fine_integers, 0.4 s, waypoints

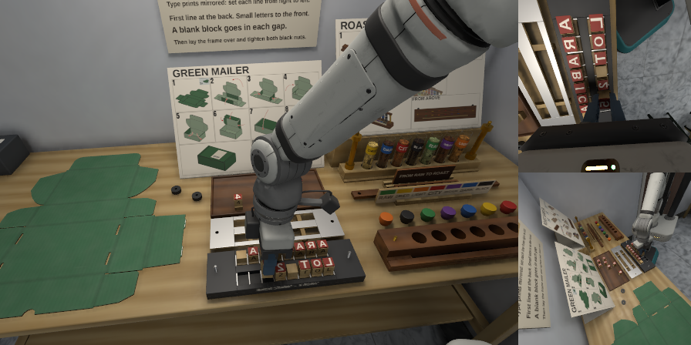R 445 64 65, -4 14 -99, -83 54 11, 18. Base. Camera 226 261 521, 60 -49 -63, -64 -77 -1
44499,6430,6498,-14696,27370,2189,1784,0,0,0

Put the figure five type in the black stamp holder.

44505,6433,5979,-14693,27351,2166,0,-21,2,0
